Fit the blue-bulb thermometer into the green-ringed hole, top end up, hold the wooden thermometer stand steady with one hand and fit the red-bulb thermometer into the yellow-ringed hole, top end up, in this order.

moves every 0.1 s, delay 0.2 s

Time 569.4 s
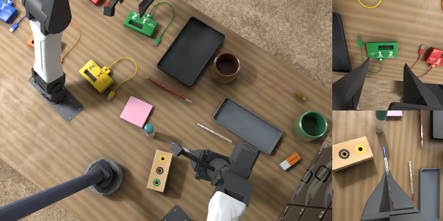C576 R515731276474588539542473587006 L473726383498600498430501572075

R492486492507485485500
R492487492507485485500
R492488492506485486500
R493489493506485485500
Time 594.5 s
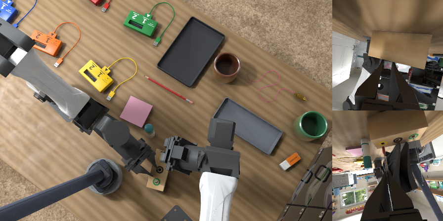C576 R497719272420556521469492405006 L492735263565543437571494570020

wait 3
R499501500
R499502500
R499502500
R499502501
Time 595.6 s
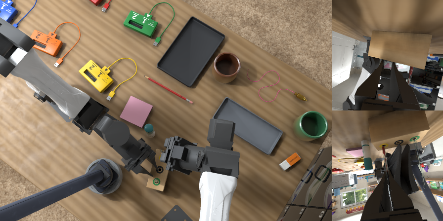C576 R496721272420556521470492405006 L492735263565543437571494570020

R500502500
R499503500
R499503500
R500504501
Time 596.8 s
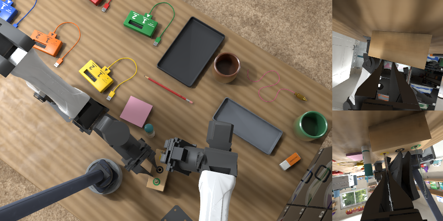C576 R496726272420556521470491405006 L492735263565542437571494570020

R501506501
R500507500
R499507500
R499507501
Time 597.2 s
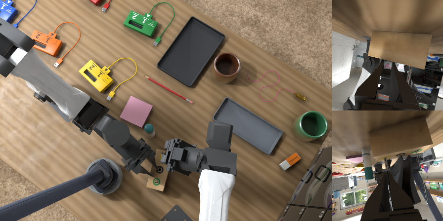C576 R496728272420556521470491405006 L492735263565542437571494570020

R500507501
R500507501
R499507501
R500507501
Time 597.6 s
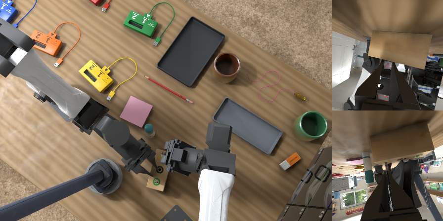C576 R496731272420556521470491405006 L492735263565542437571494570020

R500506501
R500504501
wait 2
R500504501500500500518
R500504501
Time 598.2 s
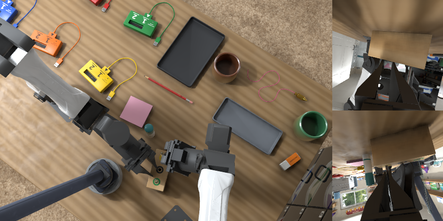C576 R496732272420556521469491405006 L492735263565542437571494570020

hold
R500504499500500501500
R503502499499500500500 L478539515509500514500
R507497499499500497500 L484529510507500510500
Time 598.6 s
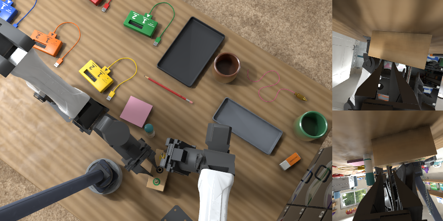C576 R496732272420556521469492405024 L492735263565542437571494570020

R514490502499500495500 L490518505504500506500
R521482507499499494500 L497507502501500502500
R522477517 L499499501500500500500
R518476528500500500500 L498495501
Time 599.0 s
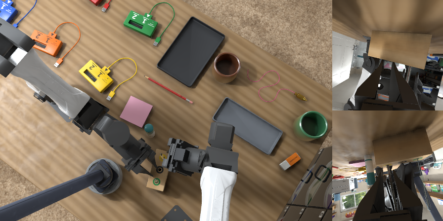C576 R499731272422559520469491405024 L493734263566542437571494570020

R514478534501500504504 L494489505
R512480534501500505500 L488479509
R510484528502501504500 L484472514
R506489520502501503500 L480473518
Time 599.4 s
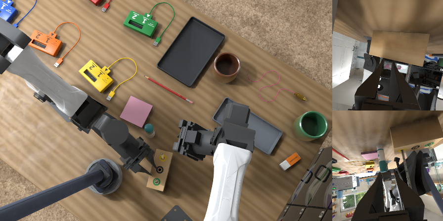C576 R506722282421559519470491405028 L491733265565543438571494570020

R503493512501500502500 L478480521
L477486521
L481491518
L486494512
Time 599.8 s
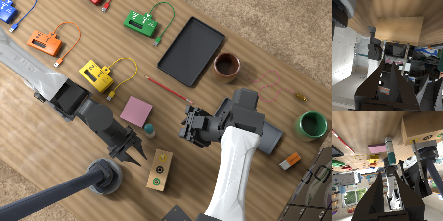C576 R508718289420556520470491405028 L484722271566541437571494570020

L492498507
hold
hold
hold
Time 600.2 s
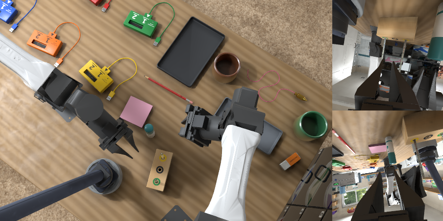C576 R508718289420556521470492405028 L480720275566541437571494570020

hold
hold
hold
hold
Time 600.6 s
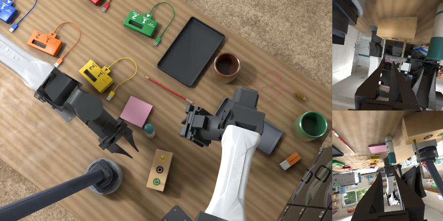C576 R508718289420556521470492405028 L480719275566541437571494570020

hold
hold
hold
hold
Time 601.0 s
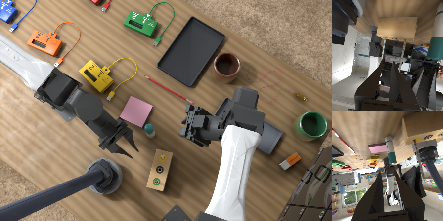C576 R508718289420556521470492405028 L480719275566541437571494570020

done
